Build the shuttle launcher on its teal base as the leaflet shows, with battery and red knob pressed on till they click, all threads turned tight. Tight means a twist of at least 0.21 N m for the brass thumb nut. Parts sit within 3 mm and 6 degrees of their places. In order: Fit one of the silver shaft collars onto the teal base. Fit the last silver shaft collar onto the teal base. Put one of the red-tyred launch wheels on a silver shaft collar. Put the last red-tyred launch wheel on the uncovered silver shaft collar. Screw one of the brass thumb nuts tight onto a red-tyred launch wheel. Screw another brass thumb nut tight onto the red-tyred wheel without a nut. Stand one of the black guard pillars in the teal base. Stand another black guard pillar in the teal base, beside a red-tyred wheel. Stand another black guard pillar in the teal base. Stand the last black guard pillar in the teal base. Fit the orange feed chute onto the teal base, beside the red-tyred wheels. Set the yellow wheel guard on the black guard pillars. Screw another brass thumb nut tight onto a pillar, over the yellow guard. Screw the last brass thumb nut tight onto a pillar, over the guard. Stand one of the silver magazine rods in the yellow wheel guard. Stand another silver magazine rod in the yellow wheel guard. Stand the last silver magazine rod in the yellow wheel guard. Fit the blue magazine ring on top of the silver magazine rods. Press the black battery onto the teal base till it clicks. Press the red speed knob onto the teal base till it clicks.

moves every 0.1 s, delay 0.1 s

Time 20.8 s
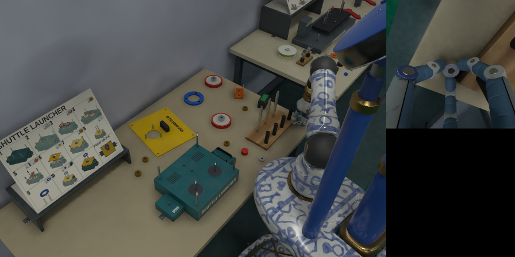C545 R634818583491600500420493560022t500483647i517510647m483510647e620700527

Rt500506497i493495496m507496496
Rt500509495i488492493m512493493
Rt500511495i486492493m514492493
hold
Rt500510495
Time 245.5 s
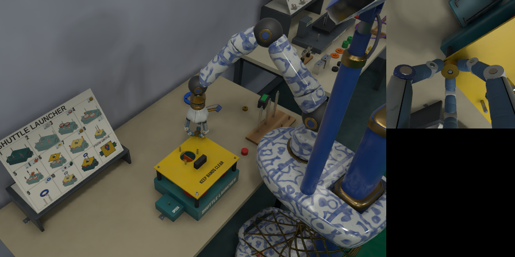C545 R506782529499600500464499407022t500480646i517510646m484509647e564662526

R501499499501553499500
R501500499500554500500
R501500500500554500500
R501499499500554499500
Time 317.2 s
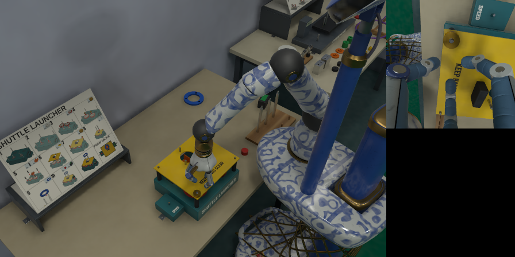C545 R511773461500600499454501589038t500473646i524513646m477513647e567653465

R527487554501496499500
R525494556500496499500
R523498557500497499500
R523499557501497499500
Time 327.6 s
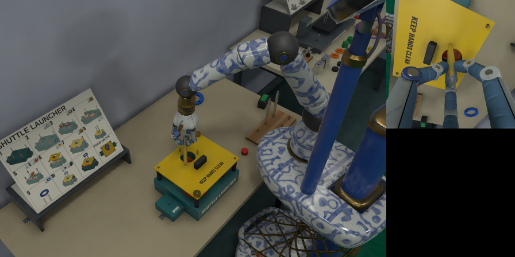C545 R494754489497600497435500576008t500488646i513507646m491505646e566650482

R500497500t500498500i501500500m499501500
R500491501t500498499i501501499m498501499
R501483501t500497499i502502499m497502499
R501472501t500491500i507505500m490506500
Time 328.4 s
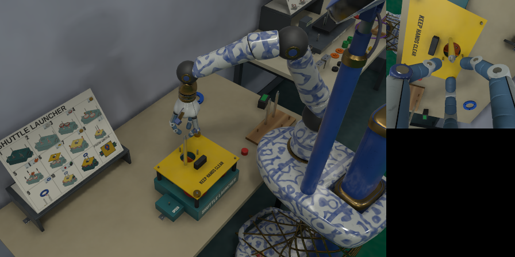C545 R496738490496600497435500576034t500475647i523513647m479512647e574645484

R536496534500499499500
R541499538
R542500541m499500500
R542500541501500499500
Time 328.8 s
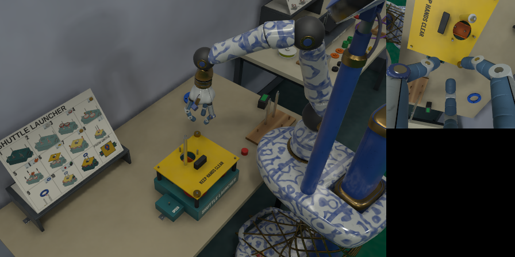C545 R514736507496600497434500575037t500473647i523513647m477513647e589640490

R543500541
R543500541
R543500542501500498500
R543500541
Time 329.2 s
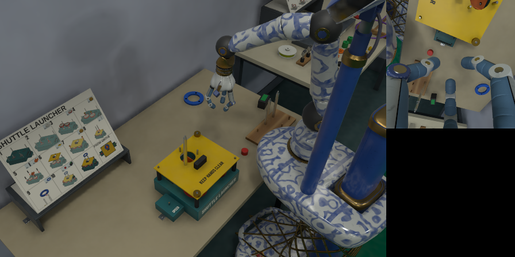C545 R533736525497600498434500575038t500473647i523513647m477513647e600637493

R543500541
R543500541501499499500
R543503542
R542508541
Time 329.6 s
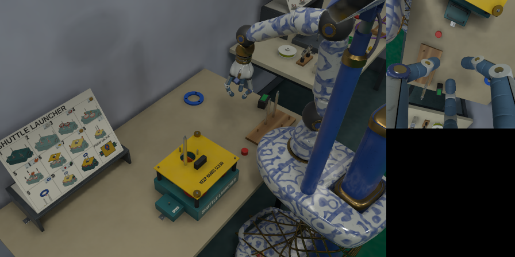C545 R552736543497600498433500574038t500473647i523513647m476513647e606637494

R541513540
R539520539
R538527538
R536533535502500498500e468509523
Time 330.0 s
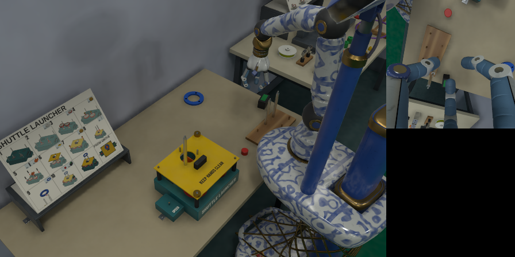C545 R568742559498600498433500574038t500473647i523513647m476513647e602638498

R534537533
R530537529
R528535527
R522530522
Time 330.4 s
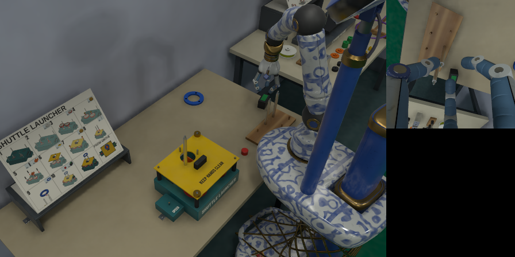C545 R583757573499600498433501574038t500473647i523513647m476513647e589643511

R516525516
R510519510
R504513505
R501507501501499500500
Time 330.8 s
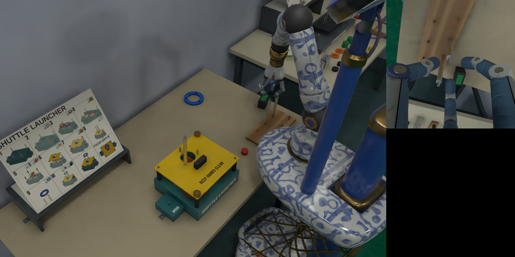C545 R591768580500600499433501574038t500473647i523513647m476513647e585649523

hold
hold
hold
R500509500t500505500i496497500m505497500
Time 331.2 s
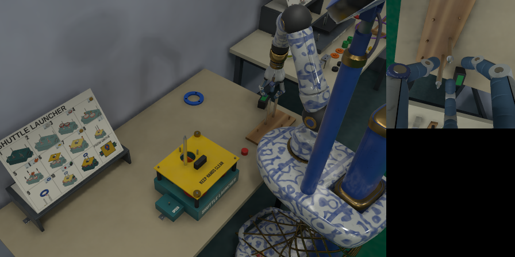C545 R591770580500600500432500574038t500473647i523513647m476513647e585649524

R500520499
R500527499501501499500t500505500i496497500m505497500
R501529499t500505500i495498500m505497500
R501524500t500505500i495498500m505497500
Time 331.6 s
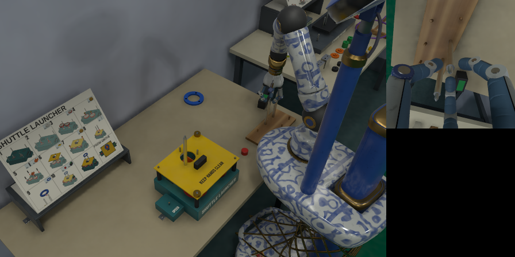C545 R591781580501600500433500574026t500479647i519510647m482510647e582654531

R500516500t500505500i495498500m505497500
R500507500t500505500i495497500m505497500
Rt500505500i496497500m505497500
Rt500505500i495497500m506497500
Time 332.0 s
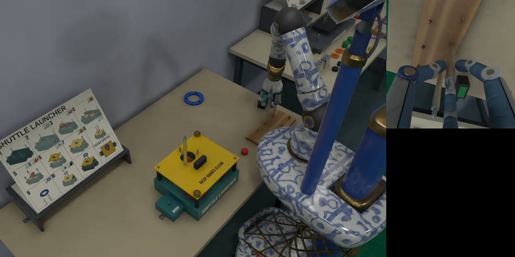C545 R591786580500600500433500574015t500485647i514508647m487507647e582657534

Rt500505500i495497500m506497500
Rt500503498i496498497m505498497
Rt500507496i490494494m511494493
Rt500512493i484491489m516491488
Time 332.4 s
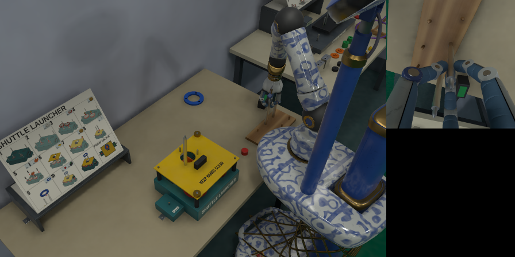C545 R591786580500600501433500574010t500487647i512507647m489506648e582656534

Rt500513493i483491490m517490489
Rm516491490
Ri484491490
hold
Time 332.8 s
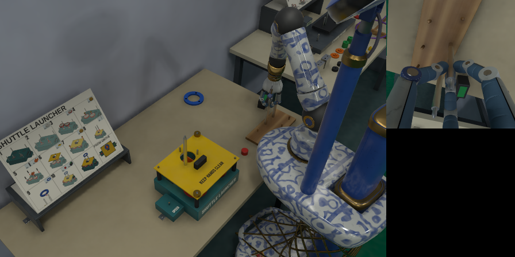C545 R591786580500600501433500574008t500488646i512506646m490506646e582656534

hold
R500490499
R498480498
R491475493
R482472487
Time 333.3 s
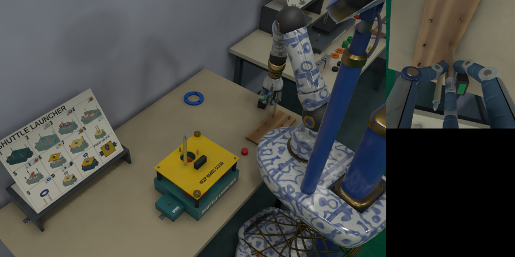C545 R591781580500600501433500574008t500488646i512506646m490506646e582654530

R470471479e495484464
R461471472e496484460
R457472468e502485461
R456472468499499500500e507487464
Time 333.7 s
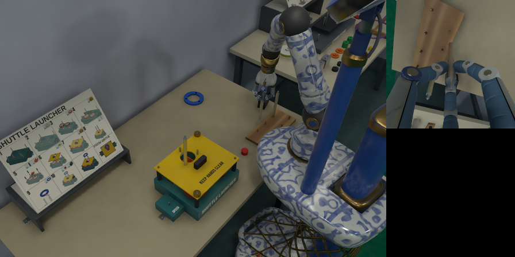C545 R578768571500600501433499574008t500488646i512506646m490506646e582646515

R455473468
R455475468
R456479468m515490490
R458483470
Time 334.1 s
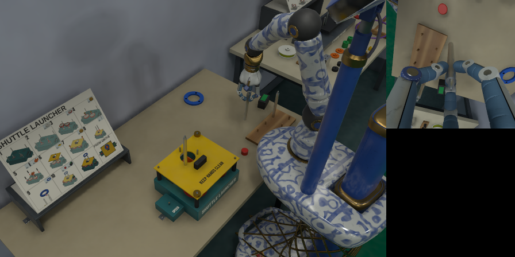C545 R558756556500600501432499574008t500488646i512506646m490506646e586641500

R464488474
R471492479
R475494483
R476494483
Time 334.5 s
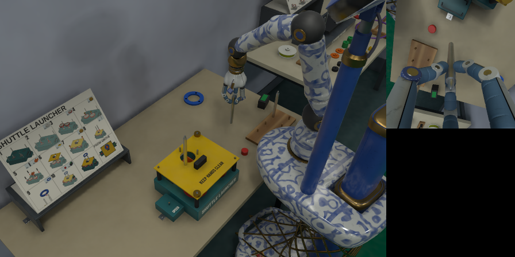C545 R542751545500600501432500574008t500488646i511506646m490505646e586641495

R469493478
R460492471
R454490467
R452489466e479509486
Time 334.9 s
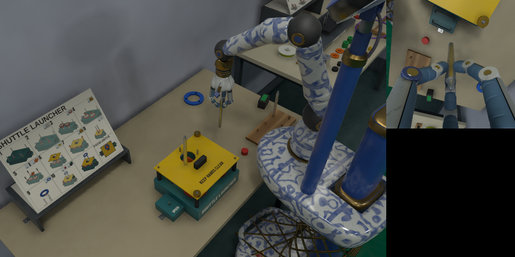C545 R528748535500600500432500574008t500488646i511506646m490505646e582642492

R452490465e476511485
R451490464e476512486
R454491467
R458493470499499501500
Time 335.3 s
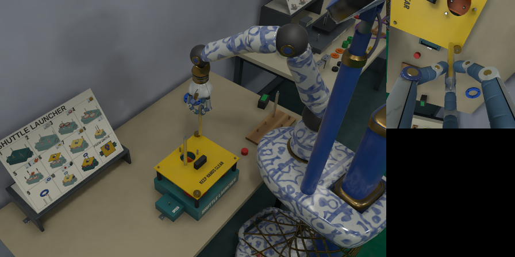C545 R506743519500600500432500574008t500488646i511506646m490505646e572646486

R465497475
R474501482
R485506489
R493509495
